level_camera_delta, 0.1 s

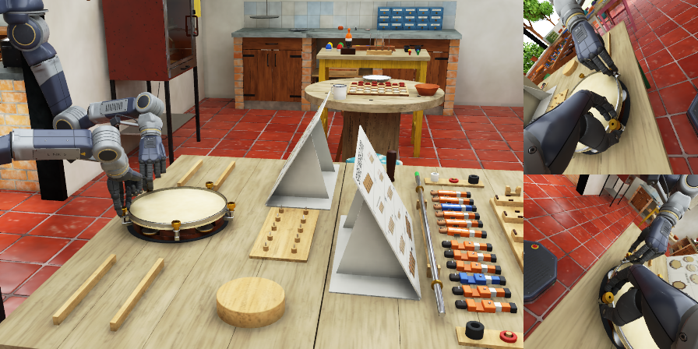R -375 584 1418, 0 100 -1, 6 1 100, 26, tips 15 27 124, 24 67 126, 6 67 125, -10 41 62, -22 40 57. L -337 582 1594, 0 100 0, -15 0 99, 25, tips 14 -27 124, 24 -67 125, 6 -67 125, -10 -41 66, -21 -39 59. Base. Camera 654, 0 33 94, 100 1 0

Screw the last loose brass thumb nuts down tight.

R500499501501446500501t500500500i500499500m500500500r500500501l500500502 L500501499500446500499t500500500i500500500m500500500r500500500l500500500 B500500500
